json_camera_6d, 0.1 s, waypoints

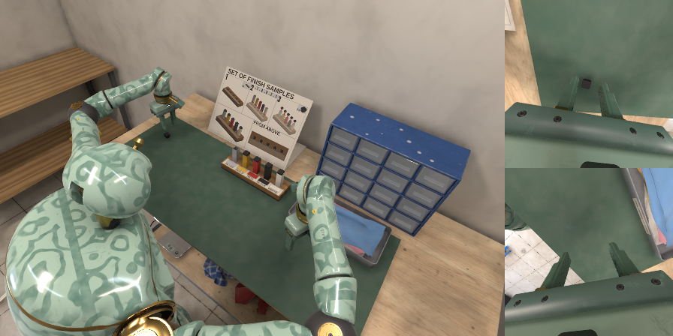R 134 199 821, -5 69 72, 85 -35 40, 66. L -350 -183 1245, -4 69 72, -69 50 -52, 35. Base. Camera 884, 5 -69 -72
{"right": {"position": [0.134, 0.199, 0.821], "rotation": [-0.528, -0.630, 0.569, 0.848, -0.350, 0.399], "gripper": 0.066}, "left": {"position": [-0.350, -0.183, 1.245], "rotation": [0.719, 0.519, -0.462, -0.693, 0.499, -0.519], "gripper": 0.035}, "base": [0.000, 0.000, 0.000]}

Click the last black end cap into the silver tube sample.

{"right": {"position": [0.134, 0.199, 0.821], "rotation": [-0.528, -0.630, 0.570, 0.848, -0.350, 0.399], "gripper": 0.066}, "left": {"position": [-0.375, -0.176, 1.278], "rotation": [0.751, 0.497, -0.436, -0.660, 0.521, -0.542], "gripper": 0.035}, "base": [0.000, 0.001, -0.001]}
